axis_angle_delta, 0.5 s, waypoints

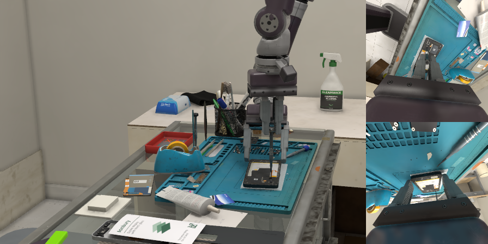R 401 75 27, -8 59 -80, -99 -15 0, 74. L 364 191 131, 0 0 -100, 93 37 0, 14. Base. Camera 121 1414 486, 33 -91 -26, -94 -33 -3

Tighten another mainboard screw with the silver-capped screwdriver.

right position: 0.0 0.0 0.0; rotation: -0.96 0.26 0.05 0.1; gripper: 6.8
left position: 0.0 0.0 -0.1; rotation: 0.00 0.00 -1.00 64.4; gripper: 0.0
base: 0.0 0.0 0.0
